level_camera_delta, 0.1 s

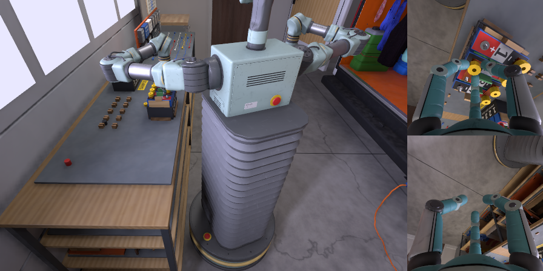R 472 498 1206, 0 100 0, -100 0 -2, 34, tips 0 -25 146, 22 12 147, -22 12 147. L -192 564 1081, 0 100 0, -56 0 -83, 27, tips 0 21 146, 19 -10 146, -19 -11 147. Base. Camera 729, 1 64 77, 100 -1 0

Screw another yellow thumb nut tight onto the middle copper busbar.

R500500500500500500501t500500500i500501500m499500500 L501502501500491500499t500500500i499500500m500500500 B500500500
